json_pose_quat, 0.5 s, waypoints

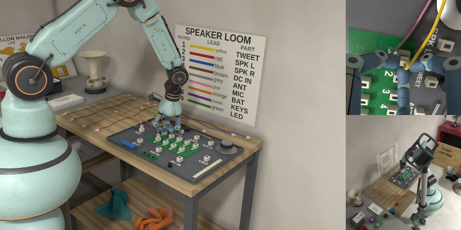R 463 -87 28, -1 20 -98, 95 -31 -7, 4, tips 0 -13 133, 8 11 132, -4 3 129. Base. Camera -412 -900 603, 69 61 -39, 67 -74 2
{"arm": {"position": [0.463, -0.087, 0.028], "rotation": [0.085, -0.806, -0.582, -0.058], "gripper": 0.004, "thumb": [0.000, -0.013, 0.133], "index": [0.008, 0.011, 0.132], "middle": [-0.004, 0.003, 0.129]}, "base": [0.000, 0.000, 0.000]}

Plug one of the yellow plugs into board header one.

{"arm": {"position": [0.463, -0.086, 0.022], "rotation": [0.088, -0.808, -0.581, -0.054], "gripper": 0.000, "thumb": [0.000, -0.004, 0.127], "index": [0.000, 0.000, 0.125], "middle": [-0.001, 0.001, 0.127]}}
